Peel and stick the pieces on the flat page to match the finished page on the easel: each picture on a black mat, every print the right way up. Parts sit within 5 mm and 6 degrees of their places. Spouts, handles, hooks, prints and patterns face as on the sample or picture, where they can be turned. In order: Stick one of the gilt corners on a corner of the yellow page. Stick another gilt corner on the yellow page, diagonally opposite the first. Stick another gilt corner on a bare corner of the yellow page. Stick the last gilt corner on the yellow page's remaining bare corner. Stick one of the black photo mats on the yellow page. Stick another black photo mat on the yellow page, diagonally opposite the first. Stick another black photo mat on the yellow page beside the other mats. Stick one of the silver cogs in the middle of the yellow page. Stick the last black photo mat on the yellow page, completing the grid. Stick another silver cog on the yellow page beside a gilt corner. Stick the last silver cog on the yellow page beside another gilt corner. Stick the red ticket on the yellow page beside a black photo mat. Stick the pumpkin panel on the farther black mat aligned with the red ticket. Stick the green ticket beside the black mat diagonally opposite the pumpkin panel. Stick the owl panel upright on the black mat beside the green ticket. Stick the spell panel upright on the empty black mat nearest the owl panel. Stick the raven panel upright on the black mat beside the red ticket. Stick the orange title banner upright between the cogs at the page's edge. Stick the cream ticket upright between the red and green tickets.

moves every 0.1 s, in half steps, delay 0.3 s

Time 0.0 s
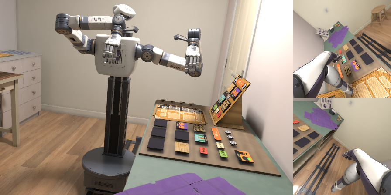C515 R463542596500600500488500401096t515488623i521606624m504606625r487607622l472604602e383503630 L565547606500600500512500599096t515512623i521394624m504394625r487393622l472396602e591555686

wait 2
Li501500500r500511501l500502501
Li502500500m501500500r500542494l502524507
Lm502500500r502564467l506554496
Li502500500r503552448l507562468
Lr502525456l504538454
Ll502512462
Lr500500495l500500484
Lr500499495l501500494
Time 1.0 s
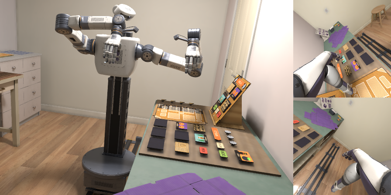C515 R463542596500600500488500401096t515488623i521606624m504606625r487607622l472604602e383503630 L565547606500600500512500599096t515512623i523395624m506394625r489457592l477449598e591555686

R500496500 L500496500
R500486500e500486500 L500486500e500486500
R500472500e500472500 L500472500e500472500
R500458500e500458500 L500458500e500458500
R500448500e501452502 L500448500e500450497
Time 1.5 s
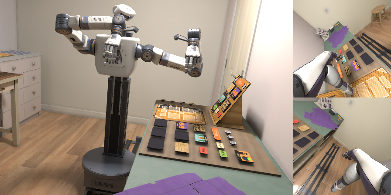C515 R463542596500600500488500401096t515488623i521606624m504606625r487607622l472604602e383503630 L565547606500600500512500599096t515512623i524395624m506394625r490460567l479461560e591554686

R500446500e501450502 L500446500e500448497
R500448500e501450502 L500448500e500450497
R500452500e500452500 L500452500e500452500
R500452500e500454500 L500452500e500452500
R500454500e500456500 L500454500e500454500
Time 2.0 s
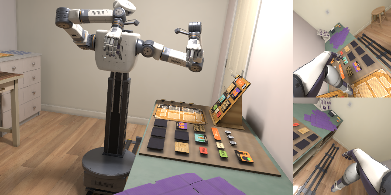C515 R463532596500600500488500401096t515488623i521606624m504606625r487607622l472604602e384494630 L565537606500600500512500599096t515512623i524395624m506394625r490460567l479461559e592545685

R500458500e500458500 L500458500e500458500
R500460500e500458500 L500460500e500458500
R500460500e500458500 L500460500e500458500
R500458500e500456500 L500456500e500456500
R500456500e500456500 L500456500e500456500
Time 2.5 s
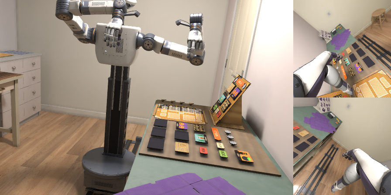C515 R463521596500600500488500401096t515488623i521606624m504606625r487607622l472604602e384483630 L564525606500600500512500599096t515512623i524395624m506394625r490460567l479461559e592533685

R500456500e500456500 L500456500e500456500
R500462500e499460498 L500462500e498462501
R500474500e499466496 L500474500e498470504
hold
R500498500
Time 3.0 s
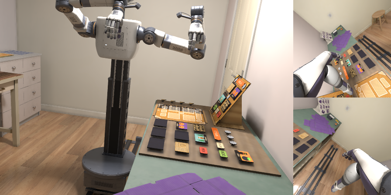C515 R463510596500600500488500401096t515488623i521606624m504606625r487607622l472604602e384472630 L564515606500600500512500599096t515512623i524395624m506394625r490460567l479461559e592523685

hold
hold
hold
hold
B496500506
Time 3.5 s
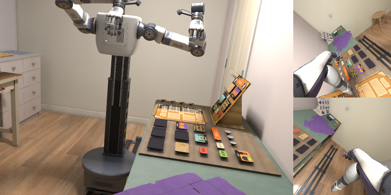C515 R463507596500600500488500401096t515488623i521606624m504606625r487607622l472604602e383468630 L564512606500600500512500599096t515512623i524395624m506394625r490460567l479461559e591519686

B487500521
B476500539
B467501553
B463502559
B466504555
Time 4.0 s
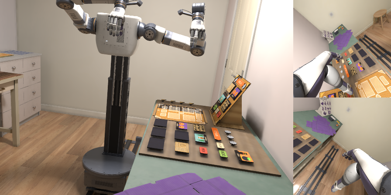C515 R467508598500600501492501400096t515488623i521606624m504606625r487607622l472604602e386468630 L568512612500600500508500600096t515512623i524395624m506394625r490460567l479461559e592519691

B475504541
B487502522
hold
hold
hold
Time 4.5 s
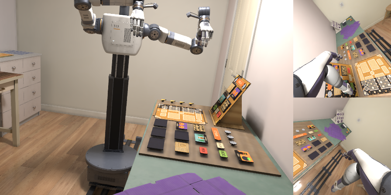C515 R493506622499600499510499400096t515488623i521606624m504606625r487607622l472604602e406468636 L589512654500600499490501600096t515512623i524395624m506394625r490460567l479461559e597519733

hold
hold
hold
hold
hold
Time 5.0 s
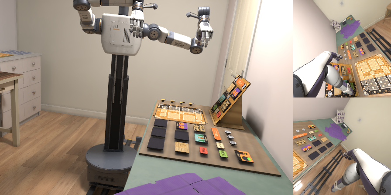C515 R492507619500600500510500400096t515488623i521606624m504606625r487607622l472604602e406468636 L588512651500600500490500600096t515512623i524395624m506394625r490460567l479461559e597519735

hold
hold
L501502504500502500500t500498501i500503501m500502500
L501508504500506500500t500488501i500515501m500512500
L502524509500518500500t500489501
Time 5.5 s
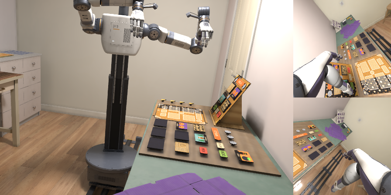C515 R492507619500600500510500400096t515488623i521606624m504606625r487607622l472604602e406468636 L588512652500600500490500600096t515512623i524395624m506394625r490460567l479461559e597519735

L502542516500530500500t500487501i500511500m500512500
L505566526500548500500t500488500i500510500m500512500
L508584537500564500500t500488500i500511500m500512500
L508600544500576500500t500489500i500511500m500512500
L507606545500580500500t500489500i500511500m500512500
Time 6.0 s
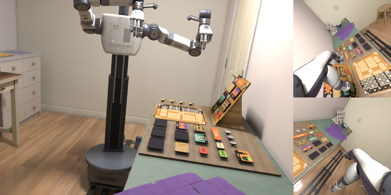C515 R492507620500600500510500400096t515488623i521606624m504606625r487607622l472604602e406468636 L589517654500600500505500600075t515499625i524410626m506407625r490460567l479461559e596524737

L507610545500582500500t500490500i500505500m500512500e474538535
L507608545500582500500t500491500i500506500m500505500e484508542
L508610547500584500500t500497500i500504500m500504500e495484544
L506610548500584500500t500497500e503470538
L508608547500584500500t500494499i499504499m500505499r500500499e511460527
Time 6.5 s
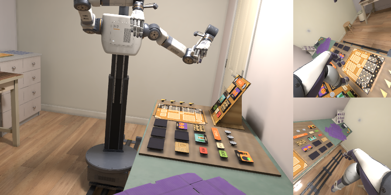C515 R492507620500600500510500400096t515488623i521606624m504606625r487607622l472604602e406468636 L590542665500600500563500577041t515481625i524425626m506427625r490460567l479461559e589540743

L508610547500584500500t500499500i500501500m501501500e516450515
L508608544500584500500e517456500
L508610544499584498500t500502500i500499500e516468488
L507608545499582498500i500499500m500499500e514478482
L508608547500582500500e515480476
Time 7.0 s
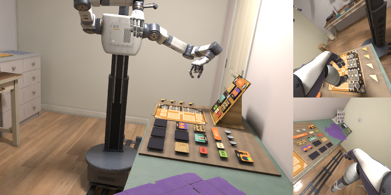C515 R492507620500600500510500400096t515488623i521606624m504606625r487607622l472604602e406468636 L592569676500600500598500518031t515476624i523430625m506430625r490460566l479461559e589533751

L507606545500582500500e515478471
L507604542498580501500e514480469
L507596540498572501500e511488469
L507582532500560500500e508496474
L504558522499542498500e504502482
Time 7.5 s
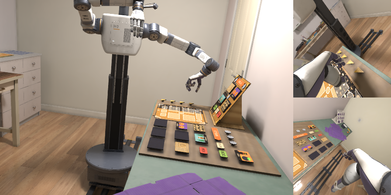C515 R492507620500600500510500400096t515488623i521606624m504606625r487607622l472604602e406468636 L594595687500600500587500452034t515477624i524429626m507429625r490460566l479461559e593527746

L501540514499526498500
L499520506500512500500
hold
L500500500500502500500
hold
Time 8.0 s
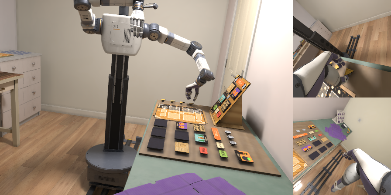C515 R492507620500600500510500400096t515488623i521606624m504606625r487607622l472604602e407468636 L595611693500600500562500422034t515477624i524429626m507429625r490460566l479461559e595525741

hold
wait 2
L500502500
L500506500
L500510500
L500512500
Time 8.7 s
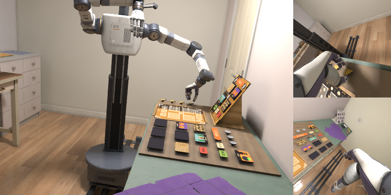C515 R492507620500600500510500400096t515488623i521606624m504606625r487607622l472604602e406468636 L595612694500600500561500421034t515477624i524429626m507429625r490460566l479461559e595526741

L500512500500498500500
L500512500
L500512500
L500512500
L500512500
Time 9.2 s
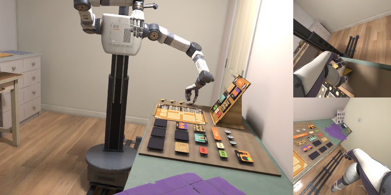C515 R492507620500600500510500400096t515488623i521606624m504606625r487607622l472604602e406468636 L595614694500600500561500421034t515477624i524429626m507429625r490460566l479461559e594528740

L500512500
L502510499
L500512500
L500512500
L500512500
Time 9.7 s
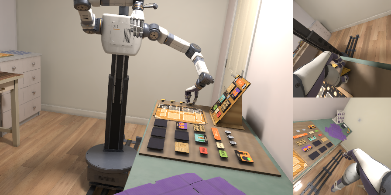C515 R492507620500600500510500400096t515488623i521606624m504606625r487607622l472604602e406468636 L595617694500600500562500421034t515477624i524429626m507429625r490460566l479461559e593530740

L500510500
L500512500
L500512500
L500512500
L500500500
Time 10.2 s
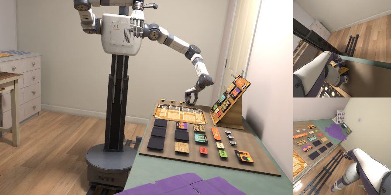C515 R492507620500600500510500400096t515488623i521606624m504606625r487607622l472604602e406468636 L595620694500600500562500421034t515477624i524429626m507429625r490460566l479461559e593533739

hold
hold
hold
hold
hold
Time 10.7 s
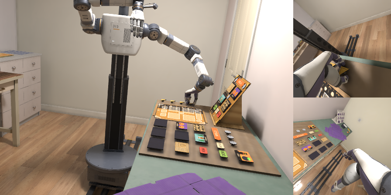C515 R492507620500600500510500400096t515488623i521606624m504606625r487607622l472604602e406468636 L595620694500600500562500421034t515477624i524429626m507429625r490460566l479461559e592533739

L499494498501500502500
L499488498502500503500t500496500i500506500m500505500
hold
L500494500t500496500i500506500m500505500
Lt500496500m500504500
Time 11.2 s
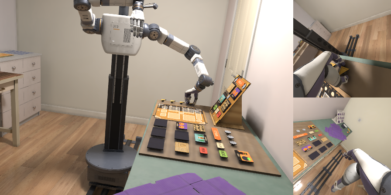C515 R492507620500600500510500400096t515488623i521606624m504606625r487607622l472604602e406468636 L595620693499600501562501421034t515477624i524429626m507429625r490460566l479461559e592533739

hold
Li500503500
Li500503499r500499498l500499499
L503500498t500499499i500504499m500501499l500499498
L505500494t500499500i500500499m499500500r500500501l500500501
Lm499500500
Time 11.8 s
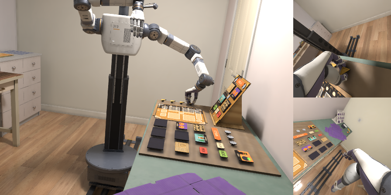C515 R492507620500600500510500400096t515488623i521606624m504606625r487607622l472604602e406468636 L595619693499600501562502421021t515471624i524436626m507436625r490460566l479461559e593533739

Lt500499500i500501500m500501500r500500501l500500501
Li500501500r500500498l500500499
Lt500499500l500500498
Lt500498500i499501500r500500497l501500498
hold
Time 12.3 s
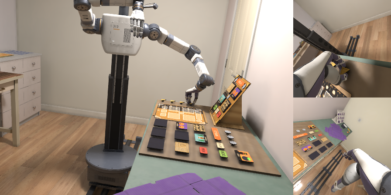C515 R492507620500600500510500400096t515488623i521606624m504606625r487607622l472604602e406468636 L595619693499600501561502421019t516470624i524437625m506436625r490460566l479461560e593533738

Li500502500
Lm500501500l500500499
hold
Lm500502500
Lt500497500
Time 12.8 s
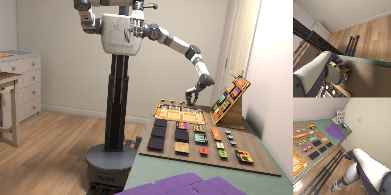C515 R492507620500600500510500400096t515488623i521606624m504606625r487607622l472604602e406468636 L595619693499600501562502421018t516470624i523438625m506437625r490460563l479461557e593533738

L502494499
L501486494500498500500t500497499
L500474487500488500500
L500468480499478498500
L501466469499466498500
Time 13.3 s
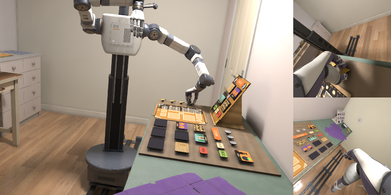C515 R492507620500600500510500400096t515488623i521606624m504606625r487607622l472604602e406468636 L595618693499600501562502421017t516470625i524438625m506438625r490460563l479461556e593533738

L502472456499456498500
L501482442498442501500
L502492433500434500500
L504498429499428498500
L503498428499426498500
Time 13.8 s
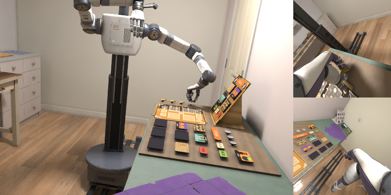C515 R492507620500600500510500400096t515488623i521606624m504606625r487607622l472604602e406468636 L596611687500600500577501436017t516470624i524438625m506438625r490460563l479461556e593532738

L503500428499426498500
L502500426500426500500
L502500426500426500500
L502500426498426501500
L503500428499426498500
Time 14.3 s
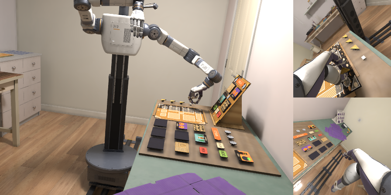C515 R492507620500600500510500400096t515488623i521606624m504606625r487607622l472604602e406468636 L596610670500600500599500490017t516470624i524438625m506438625r490460563l479461556e590540734

L503500428499426498500e490516503
L503500428499426498500e492514503
L503500428499426498500
L502500426499426498500
L502498426499426498500
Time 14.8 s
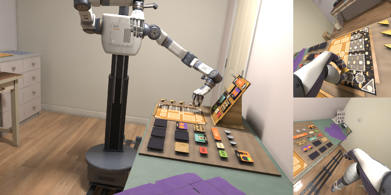C515 R492507620500600500510500400096t515488623i521606624m504606625r487607622l472604602e406468636 L597610652500600500587500550017t516470624i524438625m506438625r490460563l479461556e587546732

L502500426500426500500
L502500426497424500500
L502500426499424498500
L500500427499426498500
L502500426499426498500
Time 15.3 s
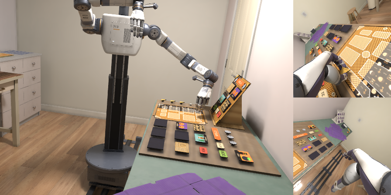C515 R492507620500600500510500400096t515488623i521606624m504606625r487607622l472604602e407468636 L597610634500600500541500591017t516470624i524438625m506438625r490460563l479461556e585549731

L502502426499426498500
L502502430502430499500
L502504436502436499500
L501514449500446497500
L500524460500458497500
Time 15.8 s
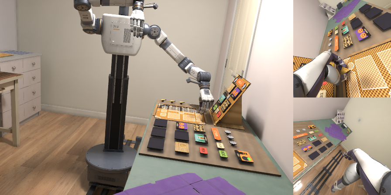C515 R492507620500600500510500400096t515488623i521606624m504606625r487607622l472604602e407468636 L598610616499600499480501598017t516470624i524438625m506438625r490460563l479461556e580556721

L501532474502472499500
L501534484502482499500
L500530493
L500524497
hold
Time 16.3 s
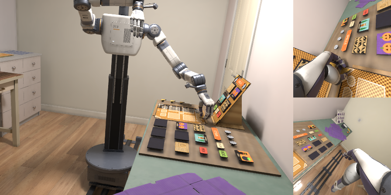C515 R492507620500600500510500400096t515488623i521606624m504606625r487607622l472604602e407468636 L598614604499600500442500581017t516470624i524438625m506438625r490460563l479461556e570565706

L501504502
hold
hold
L500500500
hold
hold
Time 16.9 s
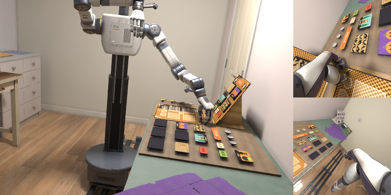C515 R492507620500600500510500400096t515488623i521606624m504606625r487607622l472604602e406468636 L598618603500600500439500579017t516470624i524438625m506438625r490460563l479461556e567566704

L500504497500498500500
L500506497t500498500
Lt500499500i500501500m500501500
Lt500501500i500499500m500499500
L500502500t500503500i500497500m500497500
hold
Lt500501500
Li500498500m500498500r500500502l500500501
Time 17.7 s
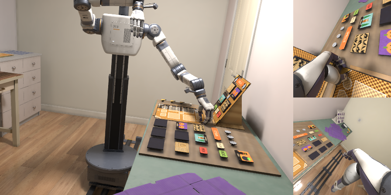C515 R492507620500600500510500400096t515488623i521606624m504606625r487607622l472604602e406468636 L598619603500600500438500579018t515470624i524438625m506438626r490460563l479461556e567566704

Lm500499500l500500502
L500498500r500500502
L500494500r500500502l500500502
L502488499497500500500
L506486495494500495500
L511488492488500491500
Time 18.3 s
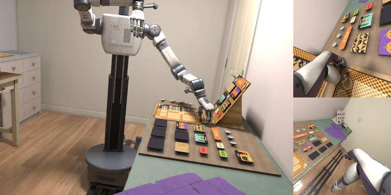C515 R492507620500600500510500400096t515488623i521606624m504606625r487607622l472604602e406468636 L598619603500600500438500579023t515472624i524434625m506434625r490460565l478461558e567566704

L516494488485500486500
L515502486483500488500l501500500
L510510490488500491500
L506516495
L502512499
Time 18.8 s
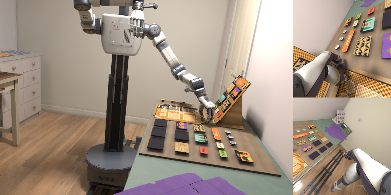C515 R492507620500600500510500400096t515488623i521606624m504606625r487607622l472604602e406468636 L600617601505600493439509578023t515472624i524434625m506434625r490460566l478461559e567567705

L500510500
Lt499500500
L502510499500500500500
hold
hold
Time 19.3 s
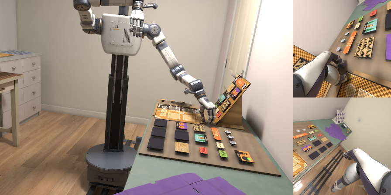C515 R491507620500600500510500400096t515488623i521606624m504606625r487607622l472604602e406468636 L602618600509599488439515578023t515472624i524434625m506434625r490460566l479461559e566568706

L501502502
L501494504504504502500t500502501i500497500m500497500
L500482513505512504500t500503501
L497468522508522504500t500503500m500498500
L492464539509536506500
L487466550512548506500
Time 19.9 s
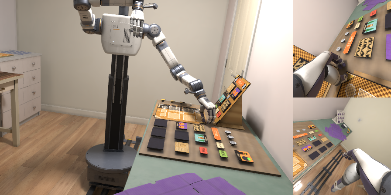C515 R492507620500600500510500400096t515488623i521606624m504606625r487607622l472604602e406468636 L602618600508599489439514578024t515473624i524434625m506433625r490460566l479461559e566567706

L486478564512560506500
L483490573511572504500t500499500
L480498583510578503500
L478498587507582502500e542440559
L476498588504584502500e527454549
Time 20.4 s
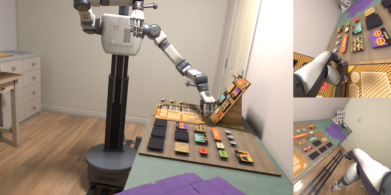C515 R492507620500600500510500400096t515488623i521606624m504606625r487607622l472604602e406468636 L599611610502600495467505594029t515475624i524431625m506431626r490460566l479461559e578558716

L478498587501584502500e515468544
L478500587498584501500
L478500587500584503500
L478500590501584502500
L479500589501584502500
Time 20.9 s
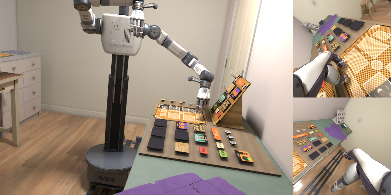C515 R492507620500600500510500400096t515488623i521606624m504606625r487607622l472604602e406468636 L594610630501600500533500594029t515475624i524431625m506431626r490460566l479461559e588545730

L478502590500584500500
L479500589500584500500
L478502590501586502500
L478502590503584500500
L478502590503584500500e514466509
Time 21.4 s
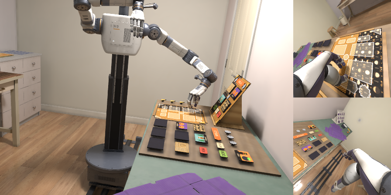C515 R492507620500600500510500400096t515488623i521606624m504606625r487607622l472604602e406468636 L589610651500600499586500552029t515475624i524431625m506431626r490460566l479461559e589541736

L478500590502584499500
L478500590501584502500
L476500588501582502500
L479500581503576500500
L483502573502570499500
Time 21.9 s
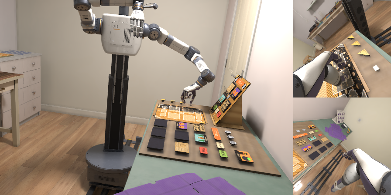C515 R492507620500600500510500400096t515488623i521606624m504606625r487607622l472604602e406468636 L584610672500600499599499484029t515475624i524431625m506431626r490460566l479461559e592534739

L486506558502556499500
L489512546500542500500
L493514530500528500500
L496514518501518502500
L497510510
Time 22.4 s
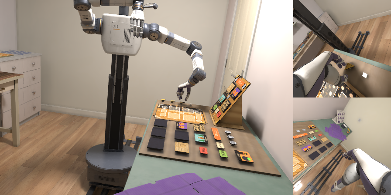C515 R492507620500600500510500400096t515488623i521606624m504606625r487607622l472604602e406468636 L579611691500600499572499431029t515475624i524431625m506431626r490460566l479461559e595525742

L500504503
hold
hold
hold
L500508500502500499500
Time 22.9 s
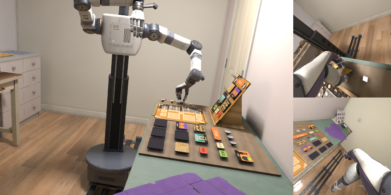C515 R492507620500600500510500400096t515488623i521606624m504606625r487607622l472604602e406468636 L578613696499600500561500421029t515475624i524431625m506431626r490460566l479461559e595524742

L500516500503500500500t500499500i499501500m500501500
L500522500t500497499m500502499r500500499l500500499
L500522500501500502500t500499500m500501500r500500501l500500501
L500518500t500497500i500501500m500501500r500500499l500500499
L500512500t500498500m500501500r500500498l500500499
Li500501500l500500498
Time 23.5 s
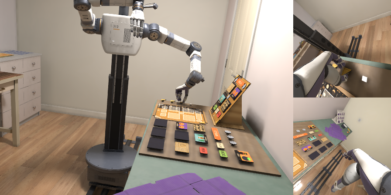C515 R492507620500600500510500400096t515488623i521606624m504606625r487607622l472604602e406468636 L578616696499600501561501421026t515473624i523432625m506433625r490460566l479461559e594527741

Lt500501500r500500501l500500501
hold
Lt500499500i500501500m500501500
Lt500498500r500500499l500500499
Lt500499500r500499500l501500500
Lt500498500i500501500m500501500r500500499l501500499
Lt500499500r500500501l500500501
